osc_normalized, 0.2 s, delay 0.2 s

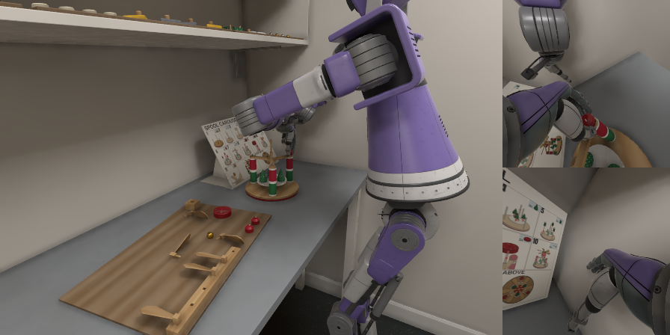R 490 -400 172, 27 -32 -91, 59 -69 42, 96, tips 15 -12 123, 21 106 124, 4 106 125, -13 107 122. L 384 -167 155, 2 -2 -100, -21 98 -2, 25, tips 16 -26 125, 24 -67 125, 6 -67 126, -10 -41 58. Base. Camera -135 899 501, 53 -78 -33, -84 -54 -4

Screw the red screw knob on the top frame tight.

[0.000, 0.000, 0.000, 0.000, 0.000, 0.000, -1.00, 0.000, 0.000, 0.000, 0.000, 0.000, 0.000, 0.000, 0.000, 0.000, 0.000, 0.000, 0.000, 0.007, 0.000, 0.004, -0.021, 0.014, 0.590, 0.40, -0.007, 0.002, 0.000, 0.000, -0.009, 0.000, 0.000, 0.000, 0.000, 0.000, 0.008, 0.028, 0.000, 0.000, 0.000]
